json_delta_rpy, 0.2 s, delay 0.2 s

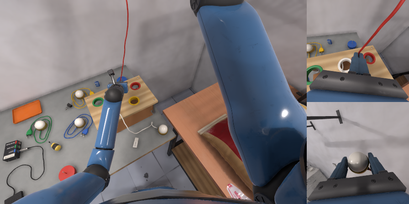R 737 1 1853, 67 73 -13, 74 -68 -1, 61. L 700 92 1095, 84 -5 -55, -5 -100 1, 4. Base. Head -8 55. Camera 103 -11 1733, 57 -8 -82, -14 -99 0

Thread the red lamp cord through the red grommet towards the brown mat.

{"right": {"position": {"x": 4.6, "y": 10.9, "z": -8.8}, "rotation": {"roll": -3.4, "pitch": 2.7, "yaw": -0.9}, "grip": 0.55}, "left": {"position": {"x": 17.0, "y": -30.0, "z": -1.8}, "rotation": {"roll": 0.1, "pitch": 0.9, "yaw": 0.1}, "grip": 0.00}}
